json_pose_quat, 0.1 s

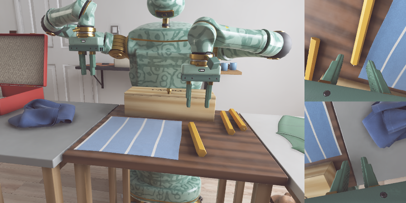R 483 -241 180, 0 0 -100, 0 -100 0, 24. L 545 153 102, -1 0 -100, 11 -99 0, 46. Base. Camera 1188 120 272, -95 -17 -26, -18 98 2
{"right": {"position": [0.483, -0.241, 0.180], "rotation": [0.001, -1.000, -0.001, -0.002], "gripper": 0.024}, "left": {"position": [0.545, 0.153, 0.102], "rotation": [0.000, 0.998, 0.057, -0.004], "gripper": 0.046}, "base": [0.000, 0.000, 0.000]}

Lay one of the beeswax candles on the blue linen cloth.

{"right": {"position": [0.485, -0.246, 0.178], "rotation": [0.000, -1.000, 0.000, -0.003]}, "left": {"position": [0.550, 0.146, 0.097], "rotation": [0.001, 0.998, 0.060, 0.000]}}
